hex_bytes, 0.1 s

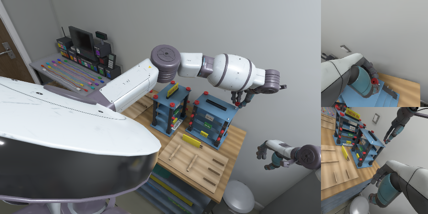R 522 694 415, 0 100 1, -3 -1 100, 31, tips 22 32 153, 33 84 154, 9 83 154. L 468 599 716, 0 100 1, 21 1 -98, 19, tips 21 -39 153, 33 -77 154, 8 -79 154. Base. Camera 890, 3 67 74, 100 -5 0

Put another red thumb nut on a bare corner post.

800800800800800800BE0800800800800800800800800800800800800800800800F84800800800800800800800800800800800800
